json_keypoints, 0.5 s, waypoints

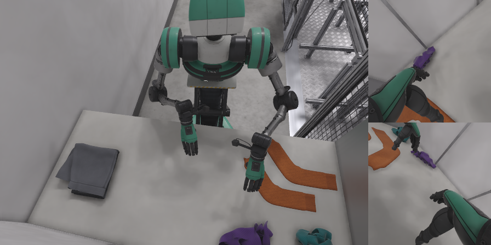R 408 -76 965, 0 1 -100, 96 27 0, 96, tips 15 -12 123, 21 106 124, 4 106 126, -13 107 121, -28 104 102. L 558 192 958, -1 0 -100, -99 11 1, 96, tips 15 12 123, 21 -106 124, 4 -106 125, -13 -107 122, -28 -104 102. Base. Camera 837 0 1950, -48 -12 -87, -11 99 -8
{"right": {"points": [408.2, -77.2, 1085.0, 352.5, -91.4, 964.8, 464.3, -60.4, 965.3], "thumb": [15.4, -12.4, 123.0], "index": [20.8, 105.5, 124.2], "middle": [3.8, 106.3, 125.5], "ring": [-12.8, 106.9, 121.4], "little": [-28.1, 104.4, 102.1]}, "left": {"points": [559.3, 192.2, 1077.8, 500.8, 198.6, 958.2, 616.1, 186.2, 957.4], "thumb": [15.1, 12.4, 122.8], "index": [21.0, -105.8, 124.2], "middle": [4.4, -105.9, 125.1], "ring": [-12.8, -106.9, 121.8], "little": [-27.7, -104.3, 102.0]}, "base": [0.0, 0.0, 0.000]}

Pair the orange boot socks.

{"right": {"points": [406.4, -77.9, 1084.9, 351.3, -91.7, 964.3, 463.3, -61.5, 965.5], "thumb": [15.6, -12.0, 122.5], "index": [20.7, 105.8, 124.7], "middle": [3.8, 106.1, 125.3], "ring": [-13.0, 106.7, 121.6], "little": [-28.0, 104.5, 102.1]}, "left": {"points": [559.0, 191.8, 1078.4, 500.5, 197.8, 958.8, 615.9, 185.4, 958.0], "thumb": [14.7, 12.7, 122.6], "index": [20.9, -105.7, 124.4], "middle": [4.3, -106.4, 125.5], "ring": [-12.8, -106.9, 121.9], "little": [-28.0, -104.7, 101.8]}, "base": [-10.2, 119.6, 0.085]}
